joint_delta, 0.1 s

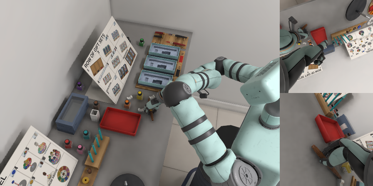R joints 58 39 -63 97 60 -64 44, 520 -52 9, 5 -5 -100, 73 69 0, 9, tips 13 28 104, 20 50 105, 5 50 106. L joints 128 14 -98 102 142 -157 47, 437 17 317, 65 71 26, -36 -1 93, 0, tips 54 -80 66, 19 -41 58, 4 -41 60. Torso joints 238. Base. Camera 161 596 1142, 34 -51 -79, -83 -55 0

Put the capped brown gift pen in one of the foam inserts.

R502502501506503494505491t502518493i499492498m499489495 Li500501500m500500500 B500500500
